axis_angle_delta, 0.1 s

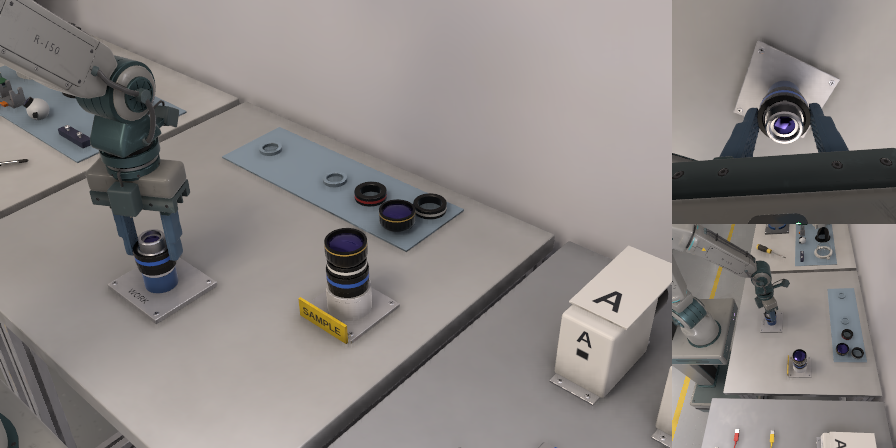R 390 37 68, 0 0 -100, 49 -87 1, 50. Camera -23 -741 683, 56 59 -58, 70 -72 -6

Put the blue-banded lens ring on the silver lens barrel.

position: 0.0 0.0 -0.1; gripper: 6.0
